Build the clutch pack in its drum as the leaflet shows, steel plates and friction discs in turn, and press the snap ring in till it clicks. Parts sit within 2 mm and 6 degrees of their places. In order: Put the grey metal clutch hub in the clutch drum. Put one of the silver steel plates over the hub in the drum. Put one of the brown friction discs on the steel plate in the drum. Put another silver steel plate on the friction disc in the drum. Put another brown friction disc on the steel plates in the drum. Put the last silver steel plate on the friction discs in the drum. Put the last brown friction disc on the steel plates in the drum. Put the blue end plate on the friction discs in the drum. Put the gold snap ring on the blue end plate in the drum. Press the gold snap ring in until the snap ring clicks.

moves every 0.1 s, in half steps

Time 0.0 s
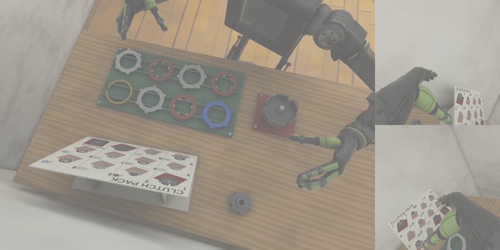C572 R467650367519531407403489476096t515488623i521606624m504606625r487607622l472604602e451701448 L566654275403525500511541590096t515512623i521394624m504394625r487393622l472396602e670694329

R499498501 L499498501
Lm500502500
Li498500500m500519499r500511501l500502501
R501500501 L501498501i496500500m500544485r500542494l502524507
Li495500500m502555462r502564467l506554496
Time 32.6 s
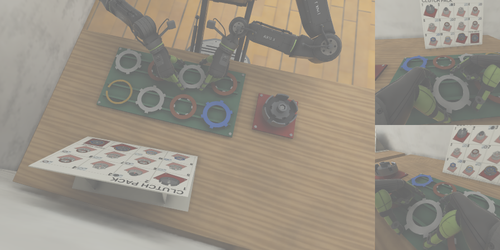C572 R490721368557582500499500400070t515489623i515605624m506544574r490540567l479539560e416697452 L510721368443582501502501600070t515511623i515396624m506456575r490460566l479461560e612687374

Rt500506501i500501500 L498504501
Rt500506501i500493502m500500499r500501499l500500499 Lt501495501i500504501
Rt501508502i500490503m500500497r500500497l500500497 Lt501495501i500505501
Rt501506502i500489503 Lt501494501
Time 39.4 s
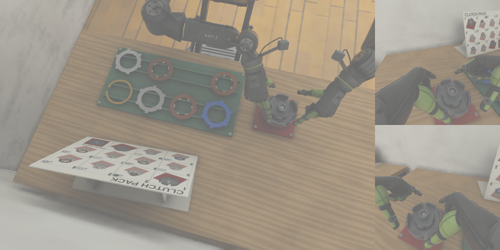C572 R568700331557581488478501402071t514487623i515604624m506544573r490541563l479539558e474664391 L591699325446583513523499597072t515513623i515396624m506456573r490459563l479461558e659658409

Rm500500501r500500502l500500502 Lm500500501r500500502l500500501
R499498503 Lr500500502l500500501
Rr500500502 Lr500500502
Rr500499501
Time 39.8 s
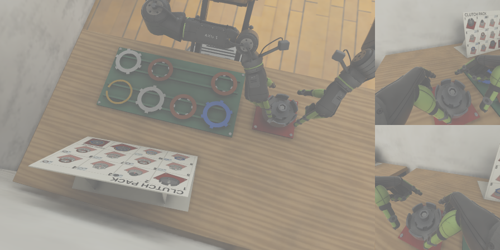C572 R568700331557581488478501402070t514487623i515602625m506544574r490541565l479539559e474663391 L591699325446583514523499597072t515512623i515395624m506456574r490459565l478461560e659658409

R497496503r500499501 L497496503r500501501
R495496504 L495496504
hold
L496496501
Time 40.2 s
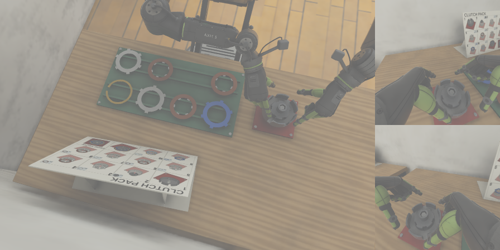C572 R567699331557581488478501402070t514487623i515602625m506544574r490540566l479539560e474663391 L590699325446583514523499597072t515512623i515395624m506456574r490460566l478461560e659658409

hold
hold
R481498516501504502500t501502501i500502499 L478496515500502500500t500498501i500502501
R461498533501506502500 L454496531497506499500t500494502i500506502m500500498r500499498l500500498
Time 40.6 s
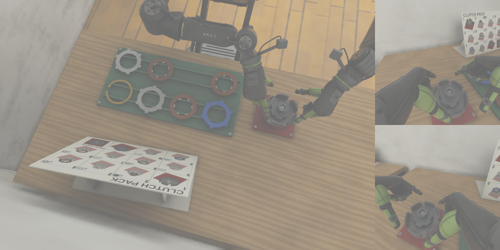C572 R565700333556582487476501403069t515488623i515600625m506544574r490540566l479539560e472663391 L588699327446583514524499597070t515511623i515396624m506456574r490460566l478461560e659658409

R439496548499510503500 L430496545497510499500t500497501i500503501m500501500r500499500l501500500
R428496557500512504500e436494512 L417496552499510498500t500501500i500499500m500500501r500500501
R424496558501512504500e435490515 L412496554499512498500t500502499m500500501l500500501
R425498560501512504500 L411498557497512499500
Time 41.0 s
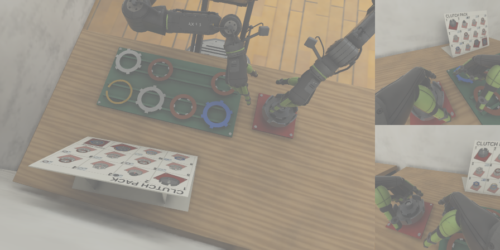C572 R550699344553583482468500405067t515489624i515599626m506544574r490540566l479539560e459663393 L570699337448584517532500595068t515510624i515397624m506456574r490460566l479461560e658659406

R425498560501512504500 L411500557497512499500e481504469
R425502560502512506500 L411502557499512498500e476504462
R426516557502510506500 L416512553499510498500e470510458
R429532554501508504500 L419530551499508498500
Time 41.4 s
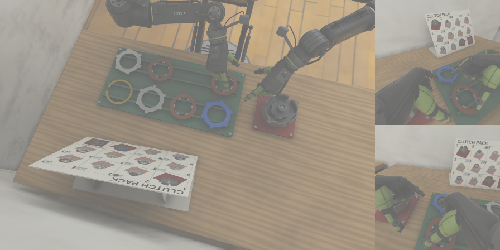C572 R534701356549584478460499408067t515489624i515599626m506544574r490540566l479539560e446663399 L552701348451585520539501592069t515510623i515396624m506456574r490460566l478461560e653661399

R437548549 L428548546500506500500
R448558542 L440558539500504500500
R462552530e464524529 L457552528
R478538520 L473538519
